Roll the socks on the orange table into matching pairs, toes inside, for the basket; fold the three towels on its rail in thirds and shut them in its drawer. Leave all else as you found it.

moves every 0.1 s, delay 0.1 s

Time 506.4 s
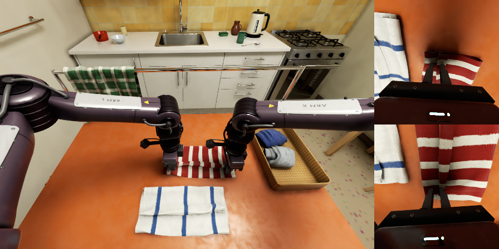C546 R542640321500600493500507600016e601540294 L486639325500600493500507600015e422543306 E500546

R500499488 L499500489
R500499488 L499499489e498497499
R499499489e501498499 L500499489
R499498490500500500503 L500498490500500500503
R499494491502500500500 L499494490502500500500e497491498
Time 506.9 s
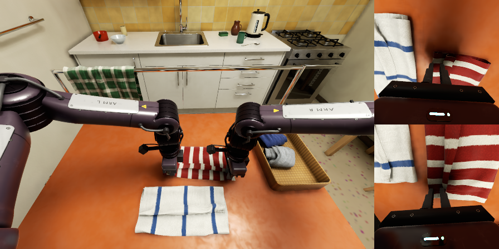C546 R542639316500600494500506600015e603540293 L486639319500600493500507600015e421542306 E500546

R500489491504500500505 L499488491504500500505e499484497
R500481491504500500500 L499481491504500500500e498483496
R500477492504500500500 L500478492504500500500e495484495
R500485495 L499485495
R499495498
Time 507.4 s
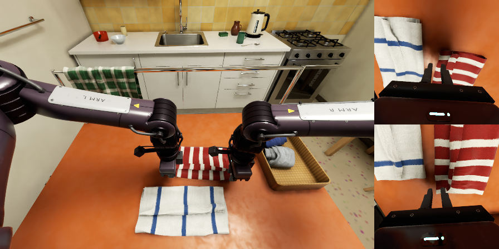C546 R542631312500600500500500600020e607537289 L486631315500600500500500600020e419535304 E500546

hold
hold
R508492505505500500503 L495494499500500500504
R516485510510500500506 L489487499501500500508e491489493
R519482512511500500500 L487484499e487486491
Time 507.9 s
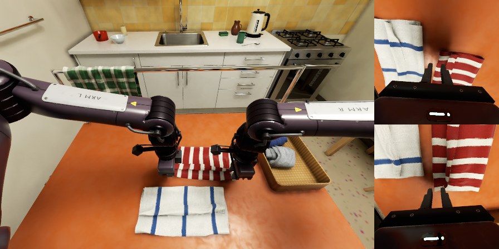C546 R545629313500600505500495600020e609536287 L485629315500600500500500600020e418534302 E500546

R519483513510500500510 L487485500500500500508
R519483514510500500500 L487486501
R518484514511500499503 L487486501500500500504e490489491
R518483514511500499500 L487486501e490487490
R519482513511500500503 L486486500500500500504
